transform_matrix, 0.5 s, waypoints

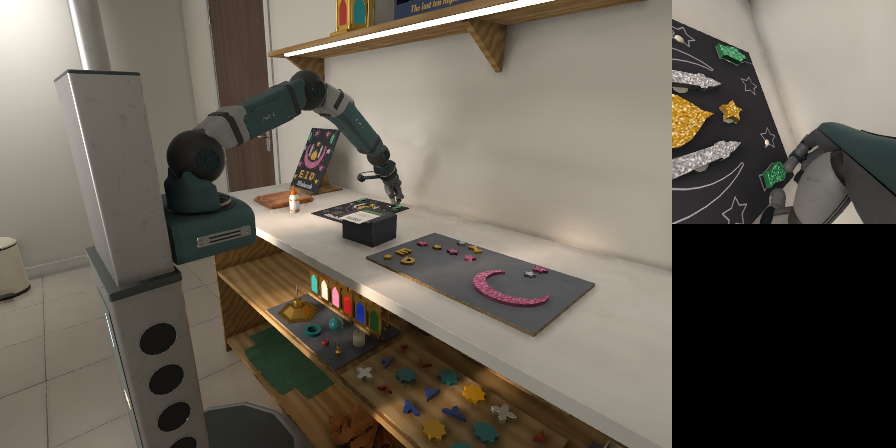R 791 57 17, 12 -26 -96, 91 42 0, 14, tips 17 27 106, 17 67 108, 6 43 74. Base. Camera -206 -765 379, 61 72 -32, 76 -65 -2
matrix: -0.408 0.905 0.119 0.791 0.868 0.425 -0.256 0.057 -0.282 -0.001 -0.959 0.017; gripper: 0.014; thumb: 0.017 0.027 0.106; index: 0.017 0.067 0.108; middle: 0.006 0.043 0.074
base: 0.000 0.000 0.000

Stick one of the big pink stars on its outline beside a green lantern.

matrix: -0.357 0.930 0.092 0.805 0.902 0.368 -0.223 0.052 -0.241 0.003 -0.970 0.021; gripper: 0.013; thumb: 0.017 0.026 0.106
